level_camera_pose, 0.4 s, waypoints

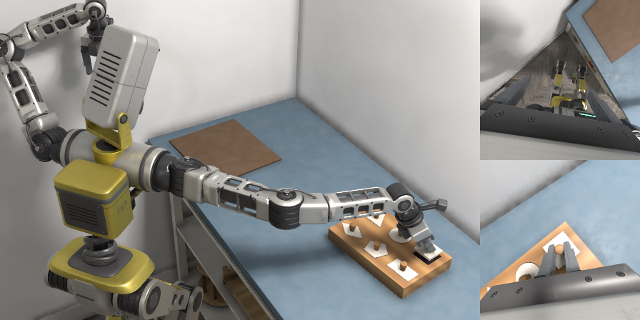R 495 1132 1193, 52 85 8, 14 0 -99, 17. L -421 836 1648, 0 100 0, 92 0 -39, 110. Base. Camera 1214, -1 58 82, 100 1 0
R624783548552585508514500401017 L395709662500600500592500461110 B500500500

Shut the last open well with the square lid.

R623784548553585508516500401011 B499500500
